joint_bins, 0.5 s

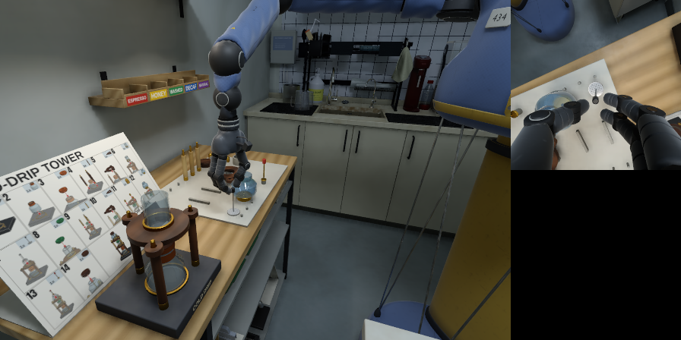R joints 95 35 -121 97 -63 1 120, 771 -234 110, -1 -1 -100, 86 51 -1, 21, tips 0 -23 176, 15 22 178, -15 19 178. Torso joints 840. Base. Camera 873 518 492, -21 -89 -40, -97 23 1

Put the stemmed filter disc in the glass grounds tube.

126 128 128 127 129 127 127 4 128 134 128 128 122 128 128 121 128 128 128 128 128
